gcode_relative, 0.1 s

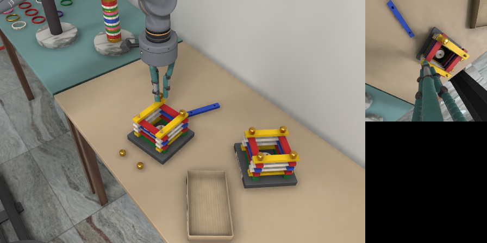R 664 -17 129, 1 0 -100, -8 -100 0, 17. Camera 256 -592 760, 45 51 -73, 78 -63 4

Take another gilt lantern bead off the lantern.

G91 G1 X-0.1 Y-0.1 Z0.3 A0.0 B-0.2 C-0.1 S8.6
